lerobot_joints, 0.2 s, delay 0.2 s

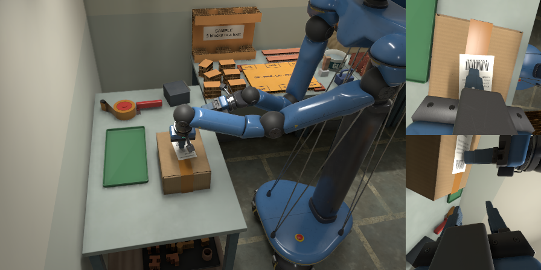R joints -24 4 120 -27 -57 -96, 611 -75 198, 95 0 -31, 27 50 82, 53. L joints -11 54 48 20 -98 -76, 703 17 123, 0 -34 -94, -100 0 0, 0. Torso joints 634. Base. Camera 838 1000 1048, -17 -73 -66, -98 20 3
{"right_j1.pos": -23.9, "right_j2.pos": 4.4, "right_j3.pos": 119.7, "right_j4.pos": -27.4, "right_j5.pos": -56.9, "right_j6.pos": -96.4, "right_grip.pos": 57, "left_j1.pos": -11.0, "left_j2.pos": 54.5, "left_j3.pos": 48.4, "left_j4.pos": 19.9, "left_j5.pos": -98.3, "left_j6.pos": -75.5, "left_grip.pos": 0, "t1.pos": 634.4, "forward.pos": 0.0, "left.pos": 0.0, "turn_left.pos": 0.0}

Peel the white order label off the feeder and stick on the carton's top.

{"right_j1.pos": -21.6, "right_j2.pos": 3.9, "right_j3.pos": 124.2, "right_j4.pos": -23.9, "right_j5.pos": -59.7, "right_j6.pos": -100.4, "right_grip.pos": 99, "left_j1.pos": -11.3, "left_j2.pos": 54.6, "left_j3.pos": 48.1, "left_j4.pos": 19.9, "left_j5.pos": -98.0, "left_j6.pos": -75.3, "left_grip.pos": 0, "t1.pos": 634.4, "forward.pos": -0.1, "left.pos": 0.0, "turn_left.pos": 0.0}
